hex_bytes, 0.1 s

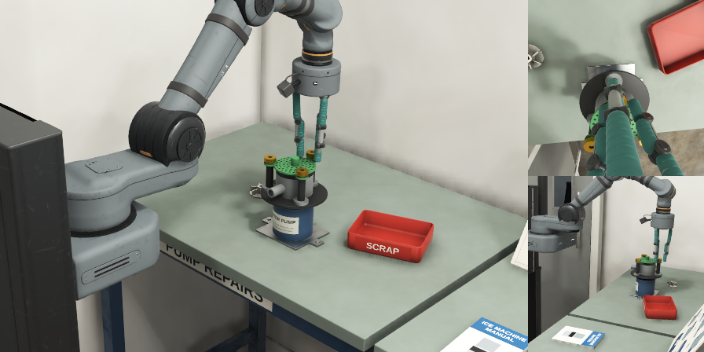R 118 733 1736, -1 100 0, 100 1 -8, 34. Base. Camera 912, 1 42 91, 100 -2 0

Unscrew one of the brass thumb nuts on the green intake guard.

800800800804803A9EBAF800800800
